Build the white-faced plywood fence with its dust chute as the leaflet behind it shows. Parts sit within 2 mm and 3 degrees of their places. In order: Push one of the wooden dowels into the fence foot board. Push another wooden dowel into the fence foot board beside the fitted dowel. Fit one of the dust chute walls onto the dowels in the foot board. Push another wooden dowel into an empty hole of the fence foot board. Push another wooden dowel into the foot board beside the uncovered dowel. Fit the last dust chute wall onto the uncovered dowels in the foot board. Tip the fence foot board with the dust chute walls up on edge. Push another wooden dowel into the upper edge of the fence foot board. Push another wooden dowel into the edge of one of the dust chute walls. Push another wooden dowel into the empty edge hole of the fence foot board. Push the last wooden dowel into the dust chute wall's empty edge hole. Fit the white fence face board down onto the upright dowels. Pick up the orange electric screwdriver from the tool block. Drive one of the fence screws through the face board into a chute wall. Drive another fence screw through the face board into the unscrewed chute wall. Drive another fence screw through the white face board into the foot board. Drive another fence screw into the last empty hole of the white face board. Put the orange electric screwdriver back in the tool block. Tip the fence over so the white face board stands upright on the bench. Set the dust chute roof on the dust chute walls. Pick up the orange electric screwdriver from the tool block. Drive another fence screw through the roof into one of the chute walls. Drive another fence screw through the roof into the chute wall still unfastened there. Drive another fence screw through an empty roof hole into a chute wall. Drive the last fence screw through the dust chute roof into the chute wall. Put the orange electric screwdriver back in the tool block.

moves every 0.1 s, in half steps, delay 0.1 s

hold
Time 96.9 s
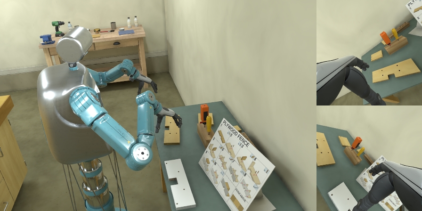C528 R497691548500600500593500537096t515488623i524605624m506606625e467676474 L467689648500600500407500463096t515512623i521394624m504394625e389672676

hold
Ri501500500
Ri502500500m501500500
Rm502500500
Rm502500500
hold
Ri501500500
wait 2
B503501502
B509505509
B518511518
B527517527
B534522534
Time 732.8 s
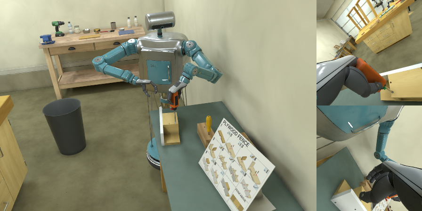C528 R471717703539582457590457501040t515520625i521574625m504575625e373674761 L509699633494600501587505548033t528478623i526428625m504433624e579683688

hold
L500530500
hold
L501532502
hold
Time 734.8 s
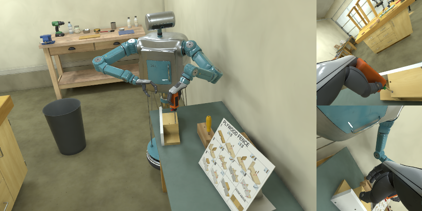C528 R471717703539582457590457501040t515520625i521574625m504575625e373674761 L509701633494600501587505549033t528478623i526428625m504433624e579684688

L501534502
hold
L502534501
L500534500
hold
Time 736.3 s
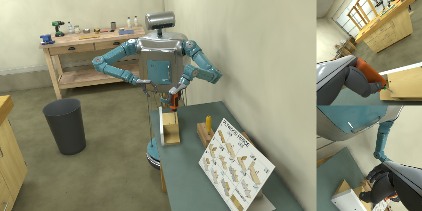C528 R472717703539582457590457501040t515520625i521574625m504575625e373674761 L509702633494600501587505549033t529478623i526428625m504433624e579684689

hold
L502536501
hold
hold
L499536502
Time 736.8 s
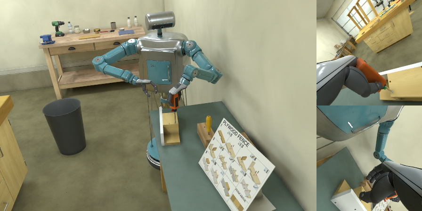C528 R471717703539582457590457501040t515520625i521574625m504575625e373674761 L509702633494600500587505549033t529478623i526428625m504433624e580684689

hold
hold
hold
hold
hold
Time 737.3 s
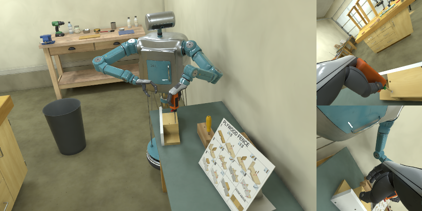C528 R472717703539582457590457501040t515520625i521574625m504575625e373674761 L509702633494600500587505549033t529478623i526428625m504433624e579684689

hold
L501534502
hold
hold
hold
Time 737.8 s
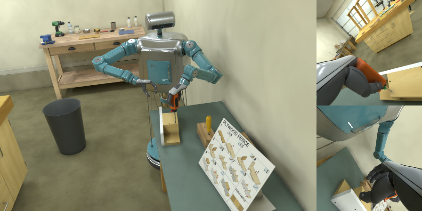C528 R472717703539582457590457501040t515520625i521574625m504575625e373674761 L509703633494600500587505549033t529478623i526428625m504433624e580685689

hold
L501534502
hold
hold
hold
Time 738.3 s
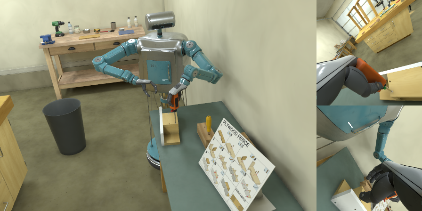C528 R471717703539582457590457501040t515520625i521574625m504575625e373674761 L509703633494600500587505549033t529478623i526428625m504433624e580685689

L502534501
hold
L499534502
hold
hold
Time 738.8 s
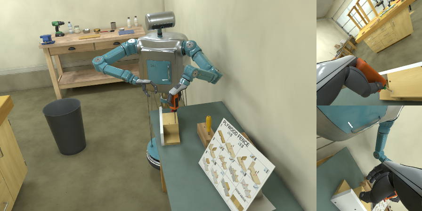C528 R472717703539582457590457501040t515520625i521574625m504575625e373674761 L509703633494600500587505549033t529478623i526428625m504433624e580685689

L501534502
hold
hold
hold
hold
L498520501t493456481i494531489m501510496
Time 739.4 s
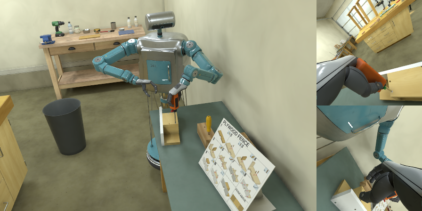C528 R472717703539582457590457501040t515520625i521574625m504575625e373674761 L509703633494600500587505549033t529478623i526428625m504433624e580685689

L496506499t492462486i494526491m501508497
L496494499t491467489i496523493m501506498
L499486498t491470491i499521494m501506498
L501480498t492472492i499520495m501506498
L500478500t496473492i499518495
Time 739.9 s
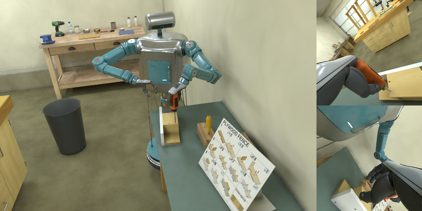C528 R472717702539582457590457501040t515520625i521574625m504575625e373674761 L509701633495600503588503548035t522479624i522428625m503430625e578684688

L499482502t500474493i499517496
L500488500t501475493
L500494500i499516496m501508498
Lt502476494m501507498
hold
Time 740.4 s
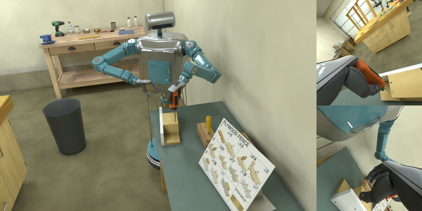C528 R471717702539582457590457501040t515520625i521574625m504575625e373674761 L509698633495600502588503547036t521479624i522428626m503429625e578682687

L500498500i498515496
Lt502477494m500507498
hold
hold
L521494493500490500500
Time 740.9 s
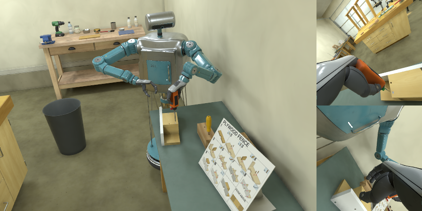C528 R471717702539582457590457501040t515520625i521574625m504575625e373674761 L509698633495600502588503547036t523479624i521427625m503430625e578682687

L542488483500480500500e531484509
L565480475500470500500e540480514
L577476470500464500500t502477494m501506498
L582476467500462500500
L583476466500460500500
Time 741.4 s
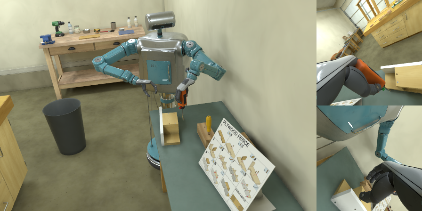C528 R472717702539582457590457501040t515520625i521574625m504575625e373674761 L523694627495600501575503566035t524479624i521427625m503430625e585679690

L585476466500460500500
L582476467500462500500
L568478472500468500500
L552484479500474500500
L528490489t502478494i500516496m500506498
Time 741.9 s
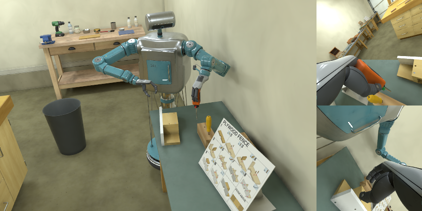C528 R472717702539582457590457501040t515520625i521574625m504575625e373674761 L543689619495600499549503587035t525479624i521427625m503430625e593674693

L509496496499496498500
hold
hold
L499498502
B500498501
B502492505
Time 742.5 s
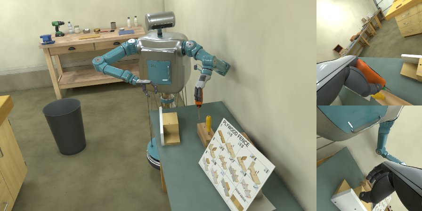C528 R472717702539582457590457501040t515520625i521574625m504575625e373674761 L546688618496600499546503589035t526479624i522427626m502431624e594673693

B504484510
B505476516
B507469521
B509461526
Lt502477494i499515497m500505499 B511455530
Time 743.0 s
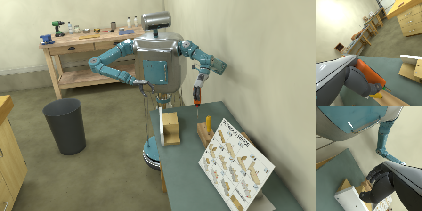C528 R465717703541582459590458505040t515520625i521574625m504575625e364674757 L544688622496600499541503591035t526479624i522427626m502431624e588673700

B513449534
B514444537
B515440540
B516438542
B517436543
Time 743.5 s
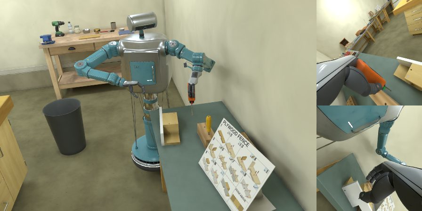C528 R447717703546582465589458518040t515520625i521574625m504575625e340674742 L536688633496600498529503596035t527479624i522427626m502431625e569673716

B517434544
B517434544
B516435544
B516437543
B515440541
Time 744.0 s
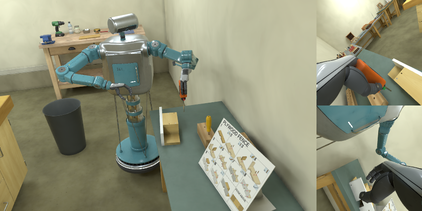C528 R425717699551582474584457533040t515520625i521574625m504575625e312674720 L523688645496600497512503599035t527479624i522427626m502431625e542673733

B514443538
B513448534
B512453531
B510460527
B508467523
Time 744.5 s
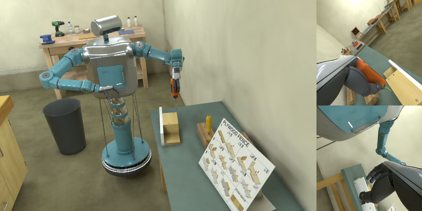C528 R406717693555582481579457544040t515520625i521574625m504575625e292674697 L512688654497600497498503600035t527479624i522427626m502431625e518673743

B506474517
B504481512
B502490507
B502497504
B508499505
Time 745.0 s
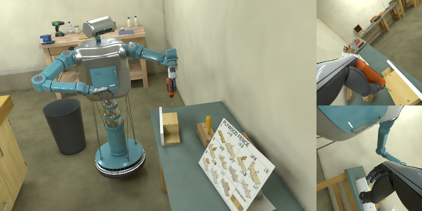C528 R399717689556582485576457549040t515520625i521574625m504575625e285674687 L507688657497600497491503600035t527479624i522427626m502431625e507673747

B517497511
B528495518
L499500496 B538494525
B546493530
B553492535
